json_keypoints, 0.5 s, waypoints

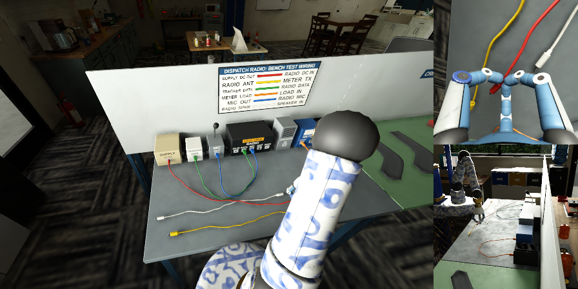R 361 -285 28, 1 0 -100, 100 -5 1, 3, tips 0 -14 132, 4 3 132, -7 5 131. Base. Head -10 42. Camera 22 136 721, 73 -13 -67, -17 -99 0
{"arm": {"points": [359.0, -284.3, 147.5, 349.3, -284.0, 27.4, 371.8, -285.2, 27.7], "thumb": [0.0, -13.6, 131.8], "index": [4.1, 3.1, 131.5], "middle": [-7.3, 5.4, 130.9]}, "base": [0.0, 0.0, 0.000], "head": [-0.173, 0.734]}

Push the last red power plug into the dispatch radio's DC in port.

{"arm": {"points": [420.0, -222.9, 198.7, 416.5, -233.7, 78.8, 434.7, -225.5, 79.2], "thumb": [0.0, -4.6, 126.8], "index": [-6.0, -4.1, 122.6], "middle": [1.8, -0.7, 123.8]}}
